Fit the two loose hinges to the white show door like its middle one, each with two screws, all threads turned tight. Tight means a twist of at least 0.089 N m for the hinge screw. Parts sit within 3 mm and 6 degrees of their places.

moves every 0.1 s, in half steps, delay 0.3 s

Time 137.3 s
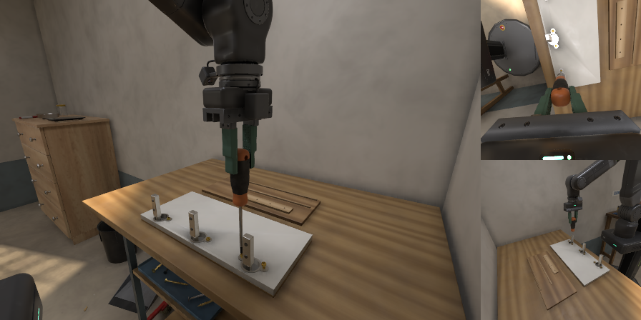C516 R504531339500600500561500579031e440418302

R500502500500598500500
R500502500500614500500
R500502500500620500500
R500502500500622500500
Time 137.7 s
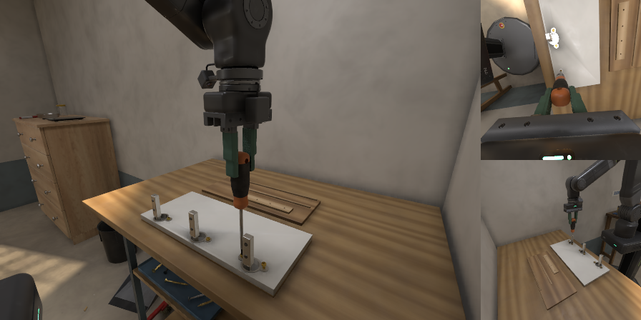C516 R505533339500600500567500574031e440418303

R500502500500622500500
R500502497500622500500
R500502497500622500500
R500502497501622502500
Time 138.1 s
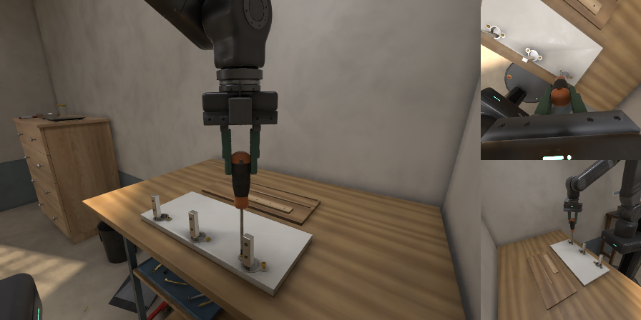C516 R505533339500600500599500490031e440418303

R500502497501622502500
R499502498500622500500
R499502498500622500500
R499502498500622500500
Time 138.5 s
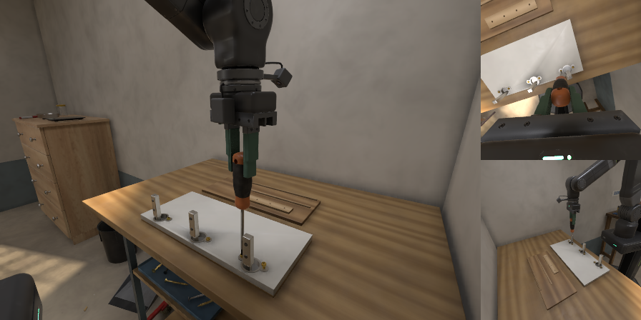C516 R505533339500600500554500416031e440418303

R499502498501622502500
R499502498500622500500
R497502500500622500500
R496502498500622500500
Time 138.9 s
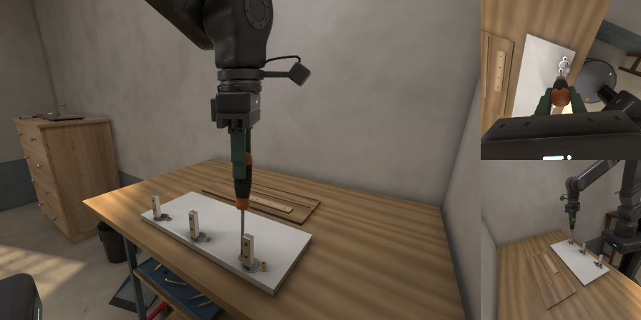C516 R505533338500600500468500405031e440418303

R496502498500622500500
R497502500500622500500
R497502500500622500500
R497502500500614500500
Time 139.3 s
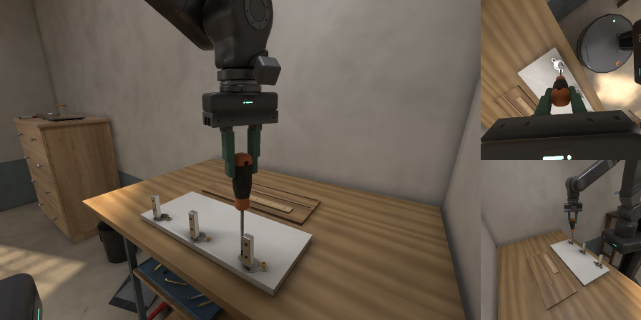C516 R505533338500600500406500466031e440418303

R499502498500572500500
R499502498500528500500
hold
hold
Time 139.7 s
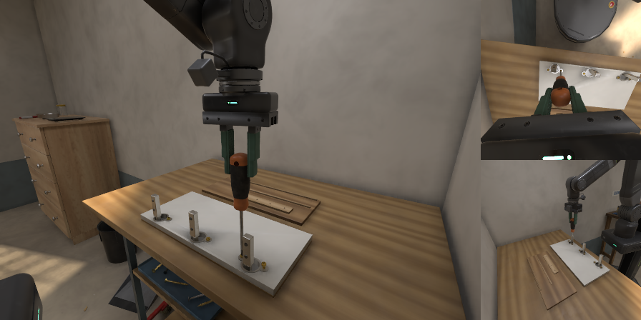C516 R505533338500600500409500542031e440418303

R499496498
R499490498500494500500
R499488498500464500500
R500494500500430500500
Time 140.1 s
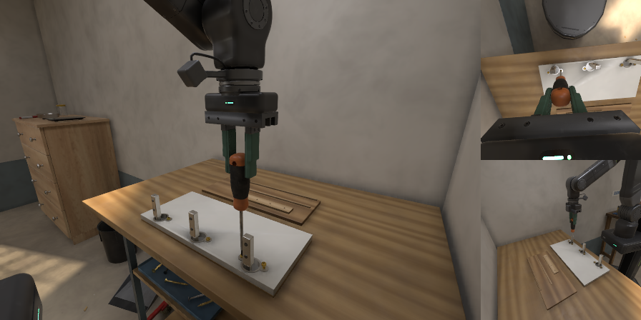C516 R505533338500600500421500561031e440418303

R500498500500402500500
R502500499500388500500
R500498497500382500500
R500498500500380500500
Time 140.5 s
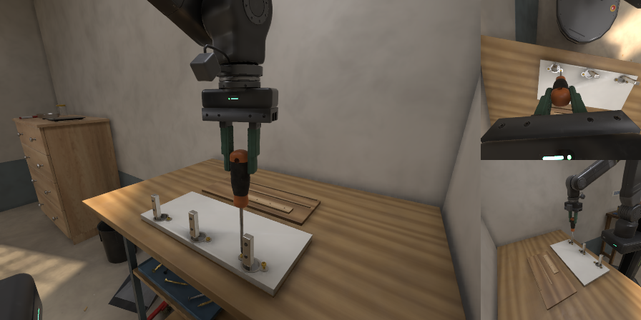C516 R505531338500600500407500538031e440418302

R500498500500380500500
R500500500500380500500
R500500500500380500500
R498498501500380500500
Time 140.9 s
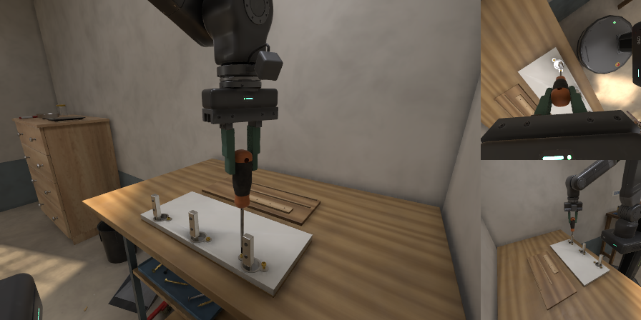C516 R505531338500600500417500444031e440418302

R498498501500380500500
R498498501500378500500
R498498501500378500500
R497498500500380500500
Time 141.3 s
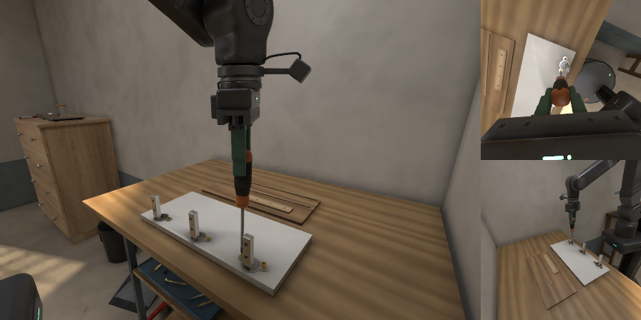C516 R505532339500600500492500400031e440418302

R497498500500380500500
R499500498500380500500
R499500498500380500500
R497498500500380500500
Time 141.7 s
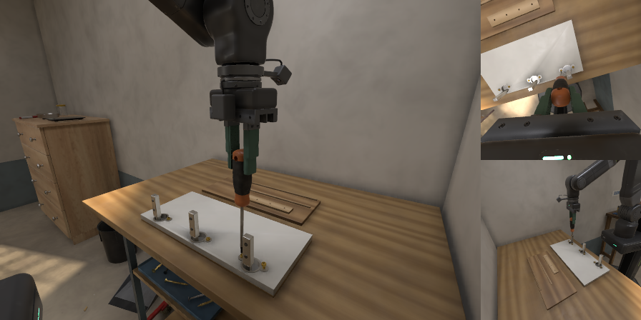C516 R505532339500600500565500424031e440418302

R497498500499380498500
R496498498499380498500
R497498497500380500500
R497500497501388502500
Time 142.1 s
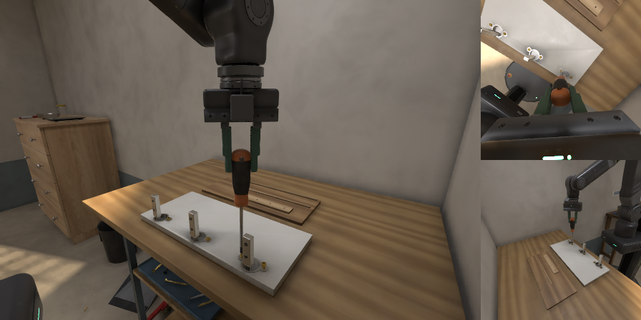C516 R505532339500600500600500503031e440418303

R499506498500430500500
R499510498502480499500
R500508500502532499500
R500502500500570500500
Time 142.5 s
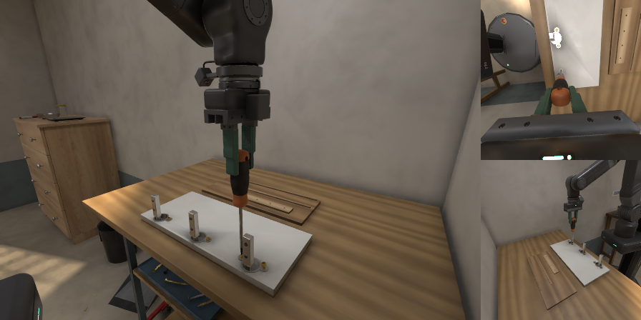C516 R504532339500600500556500583031e440418302

R500502500498598501500
R500502500500614500500
R499502498500620500500
R500502500500622500500
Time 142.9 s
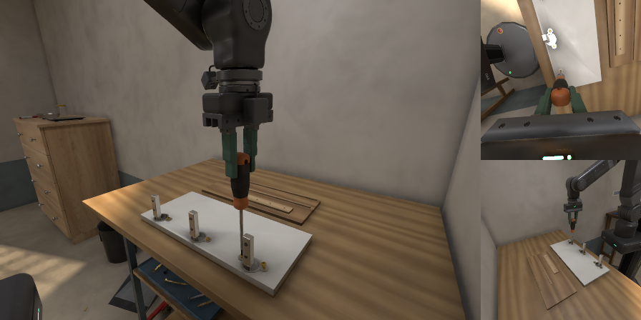C516 R505533339500600500572500569031e440418303

R500502500500622500500
R500502497500622500500
R500502497501622502500
R500502497501622502500
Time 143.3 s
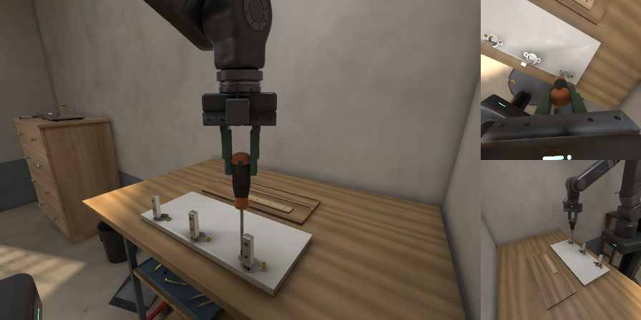C516 R505533339500600500599500490031e440418303

R499502498500622500500
R499502498500622500500
R499502498500622500500
R499502498500622500500
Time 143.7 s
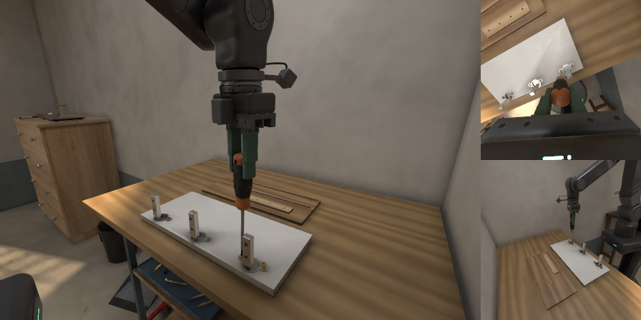C516 R505533339500600500544500410031e441418303

R499502498500622500500
R497502497500622500500
R497502497500622500500
R497502497500622500500
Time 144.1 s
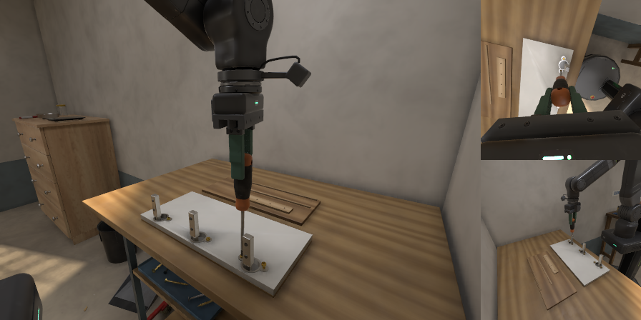C516 R505533339500600500457500410031e441418303

R497502500500622500500
R497502500500622500500
R497502500500620500500
R497502500500612500500
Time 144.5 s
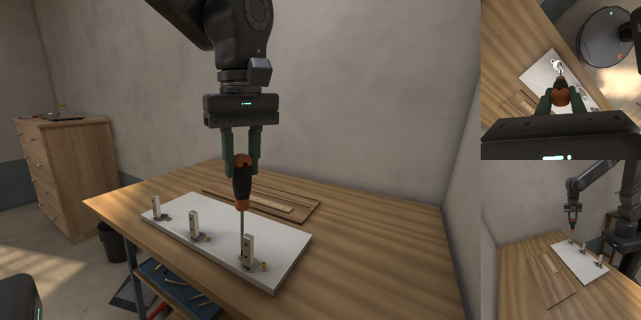C516 R505533338500600500403500477031e441418303

R497502500500572500500
R497502500500528500500
R499502498
hold
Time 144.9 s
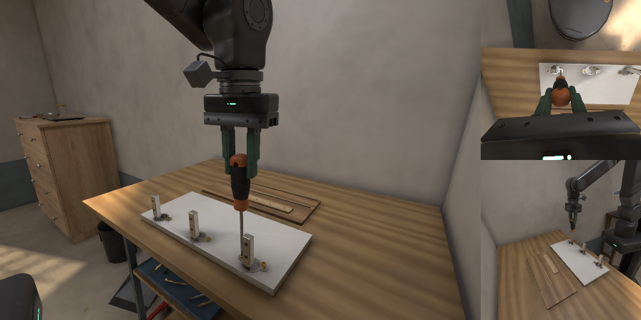C516 R505533338500600500417500556031e440418303

hold
R499496498
R499490498500496500500
R499490498500478500500
R499494498500454500500
